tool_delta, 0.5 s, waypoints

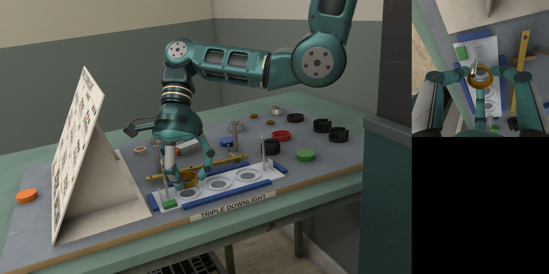R -82 340 668, 0 100 0, 33 0 94, 47, tips 0 -32 152, 27 16 152, -27 16 152. Base. Camera 1219, -4 36 93, 99 11 0

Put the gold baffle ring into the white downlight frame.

R500500503500500500485t500510497i484493494m516493494 B500500500
